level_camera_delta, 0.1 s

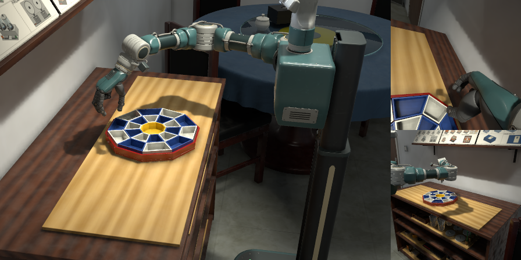R -257 783 1504, 1 100 1, -87 2 -49, 41, tips 15 18 125, 23 75 125, 6 75 125, -10 41 64, -21 40 57. Base. Camera 944, 1 49 87, 100 -3 0

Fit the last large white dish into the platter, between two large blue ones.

R500497500499500501501t500500500i500500500m500500500r500500502l500500501 B500500500
